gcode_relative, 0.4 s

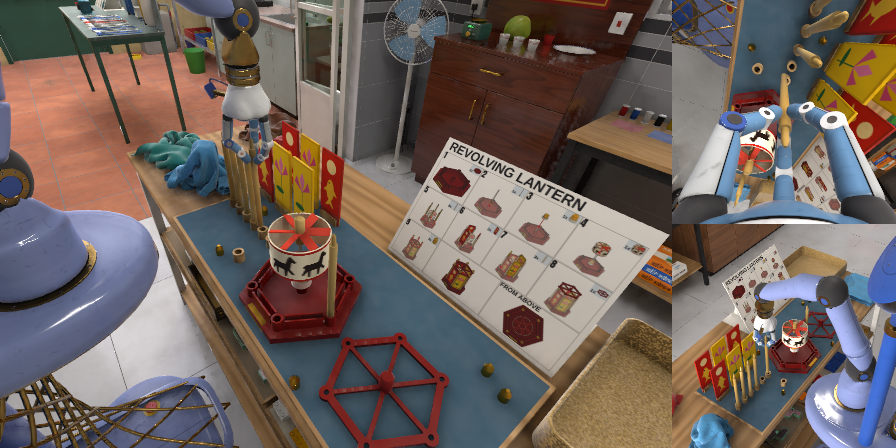R 457 30 1049, 0 1 -100, 99 -13 0, 8, tips 0 -11 146, 11 6 146, -11 6 146. Base. Camera 187 -594 1396, 49 61 -62, 80 -60 4

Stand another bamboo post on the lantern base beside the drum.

G91 G1 X-45.1 Y-74.5 Z3.6 A-0.2 B0.1 C-0.4 S0.0
